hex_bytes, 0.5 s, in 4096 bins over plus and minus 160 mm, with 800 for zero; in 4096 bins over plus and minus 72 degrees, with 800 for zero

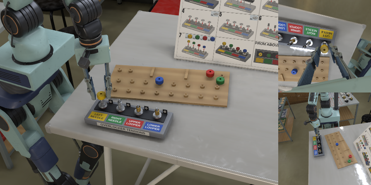R -182 781 974, 0 100 0, -100 0 -8, 33. Base. Camera 870, -5 63 77, 100 8 0

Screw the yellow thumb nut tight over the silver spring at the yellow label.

7FC8008007FE7FE673DD6800800800
